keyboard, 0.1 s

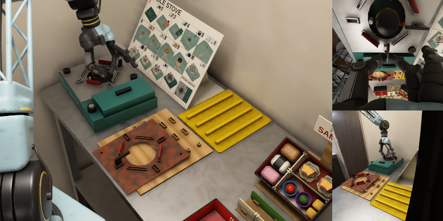R -204 833 1109, 21 97 -15, 83 -9 55, 0, tips 0 -14 175, 30 97 176, 0 10 178, -30 95 176. Camera 969, 0 68 74, 100 -1 0

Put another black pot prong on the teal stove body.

> a1 f1 s1 x1
